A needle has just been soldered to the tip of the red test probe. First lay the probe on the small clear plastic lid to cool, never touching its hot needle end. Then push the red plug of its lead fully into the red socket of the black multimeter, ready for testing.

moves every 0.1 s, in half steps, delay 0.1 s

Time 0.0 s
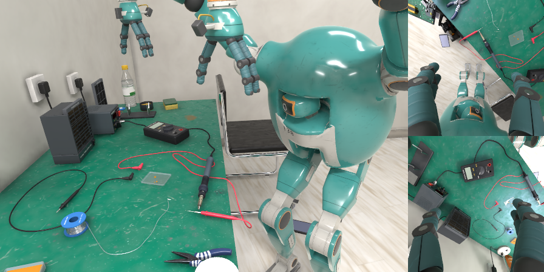C524 R440523495500600500571500429126t500425646i512574647m488574647e492486544 L509533402501600499429501571126t500575645i512426647m488426647e576489374

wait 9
L500502500t500499500i500501500m500501500
L499510496500506500500t500491500i500509500m500509500
L497522492500516500500t500488500i500512500m500512500
L495536487500524500500t500489500i500511500m500511500
L492546482500530500500t500492500i500511500m500511500
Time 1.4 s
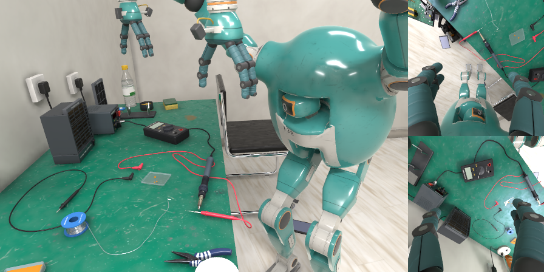C524 R440523495500600500571500429126t500425646i512574647m488574647e492486544 L509535401501600499434501575116t500567646i512434647m488434647e576490373

L491550480500534500500t500493500i500511500m500511500
L492552482501536502500t500494500i500511500m500511500
L494554481501536502500t500494500i500511500m500511500
L493554479500536500500t500494499i500511496m500511496
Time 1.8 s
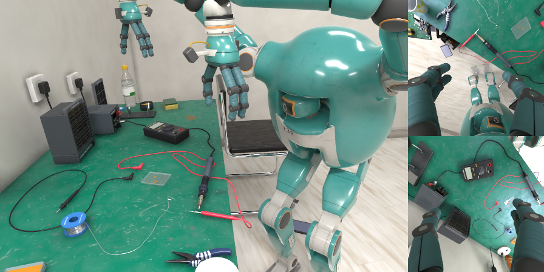C524 R440523495500600500571500429126t500425646i512574647m488574647e492486544 L507546397500600500454500589093t500557646i512448647m488448647e575497368

L491554480500536500500t500493499i500511492m500511492
L492554482500536500500t500492500i500513486m500513486
L494554481500536500500t500491497i500512487m500512487e498526488
L494554481498536501500t500491494i500511492m500511492
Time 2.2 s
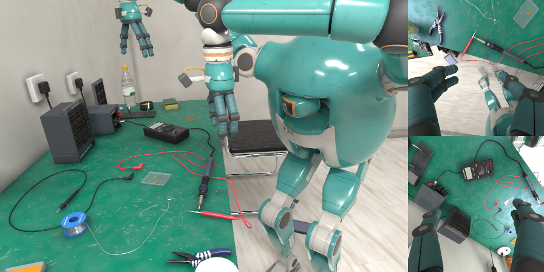C524 R440523495500600500571500429126t500425646i512574647m488574647e492486544 L505558393501600500481500598069t500549645i512463639m488463639e574505364

L491554480499536503500t500491490i500510497m500510497
L491554480500536500500t500487487i500506499m500506499
L493556479500534500500t500489490i500506500m500506500
L494556483500530500500t500492494i500505500m500505500
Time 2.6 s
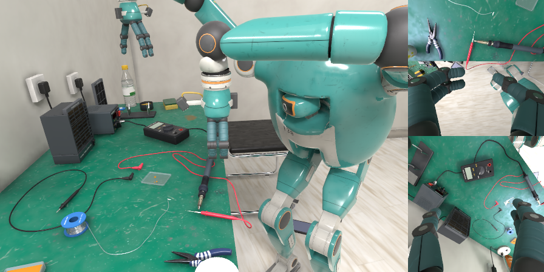C524 R440523495500600500571500429126t500425646i512574647m488574647e492486544 L504570389500600500508500600043t500536636i512475631m488475631e573512362

L495554485500520500500t500495498
L494552487500512500500t500495500i500503500m500503500
L494552489501506502500t500494500
L494550489i500501499m500501499
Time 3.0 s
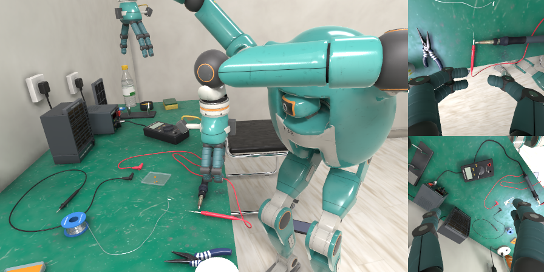C524 R440523495500600500571500429126t500425646i512574647m488574647e492486544 L503582385501600500525500597030t500527629i512480631m488480631e572519360

L497544491t500494498i500504498m500504498
L497534492t500500499i500501500m500501500
L499520496t500497499i500503499m500503499
Lt500499501i500498501m500498501
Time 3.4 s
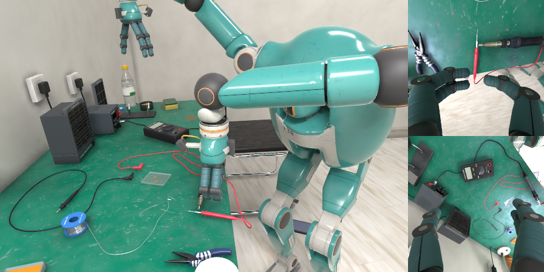C524 R440523495500600500571500429126t500425646i512574647m488574647e492486544 L502592383500600500526500597021t500521628i512483630m488483630e572524359

hold
hold
L502516499500502500500
L502532499
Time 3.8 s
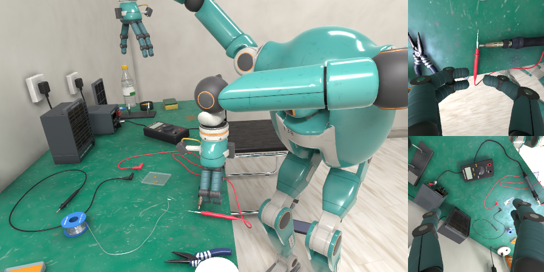C524 R440523495500600500571500429126t500425646i512574647m488574647e492486544 L501593383500600500526500597022t500520629i512481631m488481631e572525359

L504544501500502500500
L503546501500502500500e494514502
L503542501e496514501
L500534500
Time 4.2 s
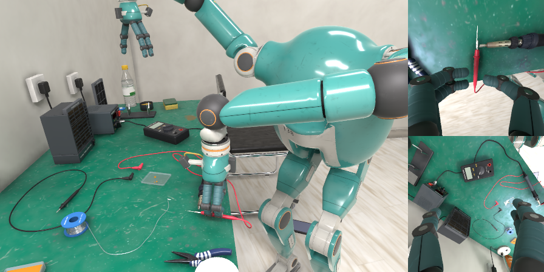C524 R440523494500600500571500429126t500425646i512574647m488574647e492486544 L502603383500600500528500596022t500520629i512481631m488481631e572528359

L502528499
L500520500
L500516500
L500512500
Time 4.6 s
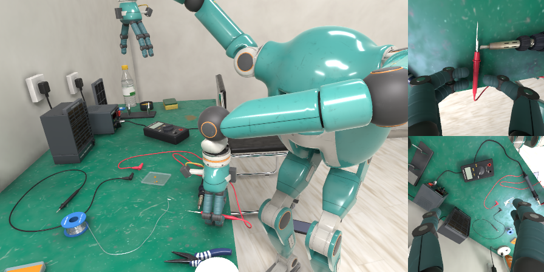C524 R440523495500600500571500429126t500425646i512574647m488574647e492486544 L502608383500600500528500596022t500520629i512481631m488481631e571532359

L500508500
hold
L500500500
L500500500500502500500
hold
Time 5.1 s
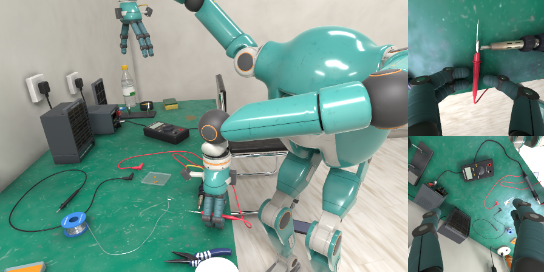C524 R440523495500600500571500429126t500425646i512574647m488574647e492486544 L502610383500600500528500596022t500520629i512481631m488481630e571533359

L500500500500500500500
Lt500496500i500504500m500504500
Lt500495500i500505500m500505500
Lt500495500i500505500m500505500
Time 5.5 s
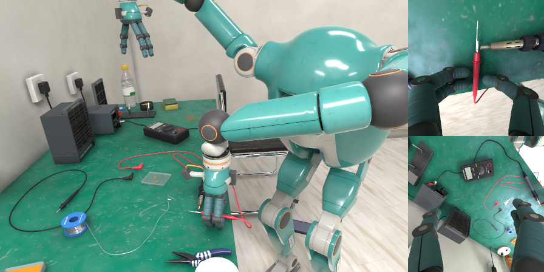C524 R440523495500600500571500429126t500425646i512574647m488574647e492486544 L502610383500600500528500596019t500518629i512483631m488483631e571533359

Li500505500m500505500
Lt500497500i500505500m500505500
Lt500497500i500505500m500505500
Lt500497500i500505500m500505500
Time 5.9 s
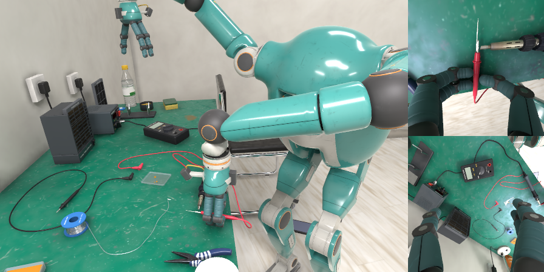C524 R440523495500600500571500429126t500425646i512574647m488574647e492486544 L502610383500600500528500596008t500514629i512488631m488488631e571533359

Lt500501500i500502500m500502500
Lt500499499i500501499m500501499
Lt500497497i500502498m500501498
Lt500497498m500501499
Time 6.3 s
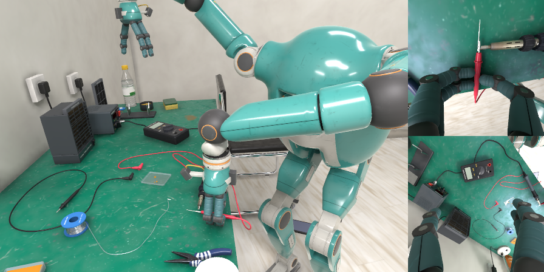C524 R440523495500600500571500429126t500425646i512574647m488574647e492486544 L502609383500600500528500596006t500514630i512490631m488490630e571533359

Lt500496498m500502499
Lt500497499
L500492500m500503499
L500484500
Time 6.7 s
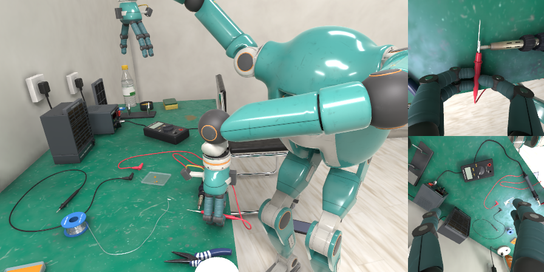C524 R440523495500600500571500429126t500425646i512574647m488574647e492486544 L502609383500600500528500596005t500512629i512491630m488490630e571533359

L500480500i500503499
L500478500
L497466503
L492452507
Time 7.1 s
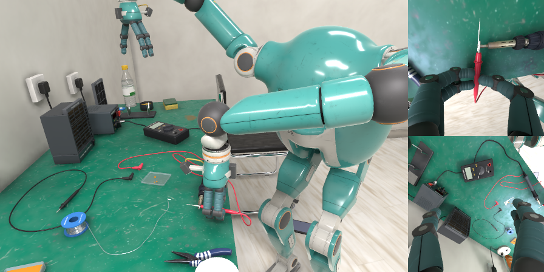C524 R440523495500600500571500429126t500425646i512574647m488574647e492486544 L502605383500600500528500596005t500513629i512491630m488491630e571531359

L487440513
L485434518500496500500
L477436527502488499500
L468448536503480501500
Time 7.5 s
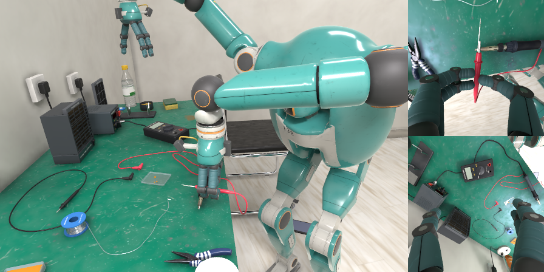C524 R440523495500600500571500429126t500425646i512574647m488574647e492486544 L499591386500600500526500597005t500513629i512491630m488491630e570525361

L460466543505474502500
L457480546506468504500
L457492548506466504500
L457498546506466504500
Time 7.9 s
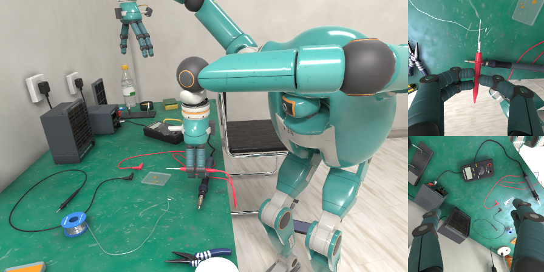C524 R440523494500600500571500429126t500425646i512574647m488574647e492486544 L490584396497600503505497600005t500513629i512491630m488491630e563522368

L459500546506464504500
L459500546506464504500e471496539
L459500546504466505500
L459500546504466505500
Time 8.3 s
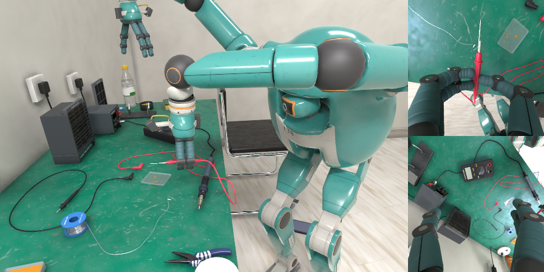C524 R440523494500600500571500429126t500425646i512574647m488574647e492486544 L481584406493600506478493597005t500513629i512491630m488491630e556522376

L459500546504466507500
L459500546504466507500
L457502548502466506500
L457506548502466506500
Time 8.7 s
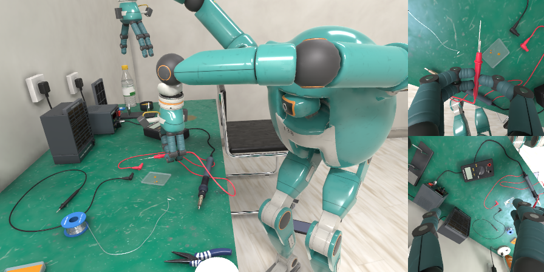C524 R440523494500600500571500429126t500425646i512574647m488574647e492486544 L471584416487599506454489588005t500513629i512491630m488491630e550522386

L459514546502468506500
L463526540504474505500
L471540533501484504500
L479550524501492502500
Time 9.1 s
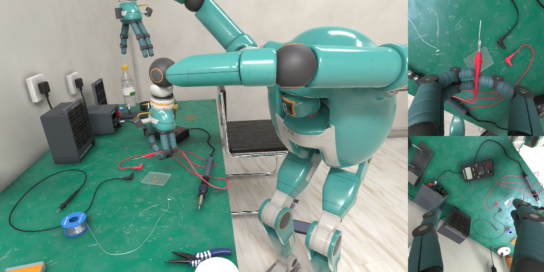C524 R440523495500600500571500429126t500425646i512574647m488574647e492485544 L462589426483598504436485576005t500513629i512491630m488491630e544526399

L484546516
L491536510
L495520504
hold
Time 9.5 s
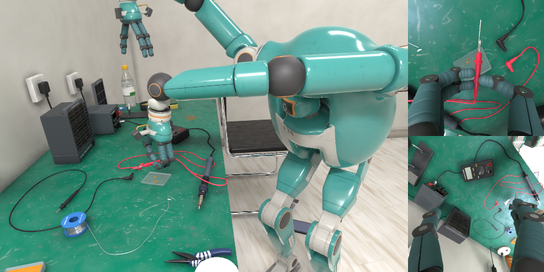C524 R440523495500600500571500429126t500425646i512574647m488574647e492486544 L459598429482598504435485574005t500513629i512491630m488491630e542532407

L500500500
hold
L500502500
L499516496
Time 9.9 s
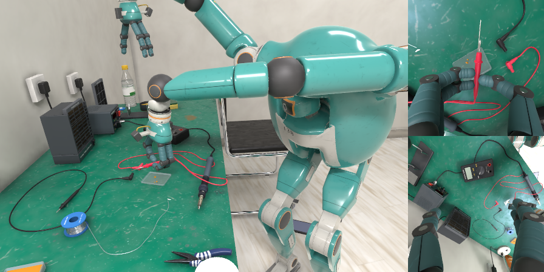C524 R440523495500600500571500429126t500425646i512574647m488574647e492486544 L459598429482598504435485574005t500513629i512491630m488491630e542533407

L496530495502500499500
L496532495
L497526497
L499520498
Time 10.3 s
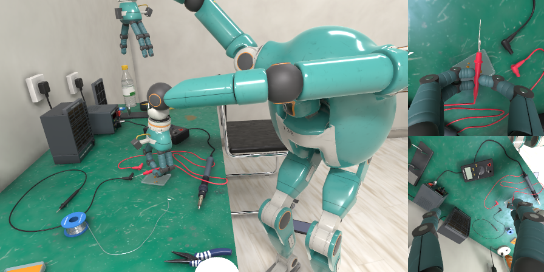C524 R440523495500600500571500429126t500425646i512574647m488574647e492486544 L459604428482598505435484574005t500513629i512491630m488491630e541537408

L500516500
L500516500
L498516501
hold
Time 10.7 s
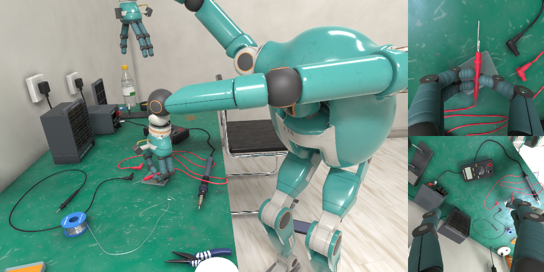C524 R440523495500600500571500429126t500425646i512574647m488574647e492486544 L459607428482598505435484574005t500513629i512491631m488491630e541539409

L500502500
hold
hold
R500510500500488500500t500508500i500492500m500492500 Lt500498499i500501499m500501500
